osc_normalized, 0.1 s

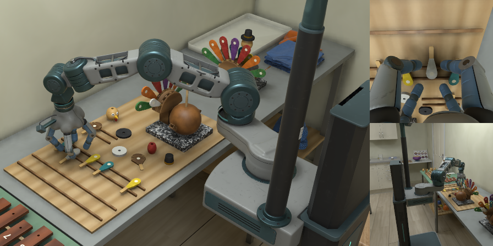R 621 256 52, 0 -14 -99, 70 -71 10, 59, tips 0 -39 157, 39 0 158, 0 39 157, -39 0 157. Base. Camera -515 1151 1114, 51 -66 -56, -76 -64 6

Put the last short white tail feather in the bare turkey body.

[0.006, 0.005, 0.046, 0.130, -0.008, 0.017, 0.14, 0.000, 0.000, 0.000, -0.007, 0.000, 0.002, 0.000, 0.000, 0.000, 0.000, 0.000, 0.000, 0.000, 0.000, 0.000]
